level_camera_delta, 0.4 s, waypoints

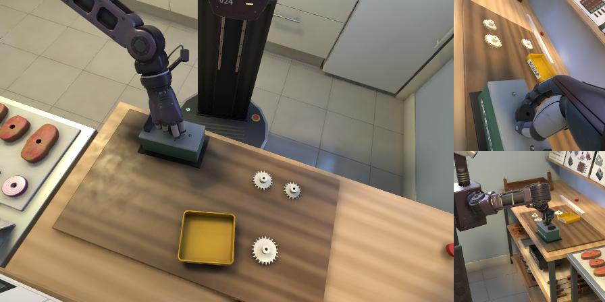R -74 567 365, -1 100 1, 41 1 -91, 23, tips 13 22 104, 20 57 105, 5 58 105, -8 35 48, -18 34 43. Base. Camera 665, 8 88 47, 100 -9 0

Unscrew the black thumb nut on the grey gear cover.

R500501499499464499501t500498500i500502500m500502500r500500501l501499501 B500500500
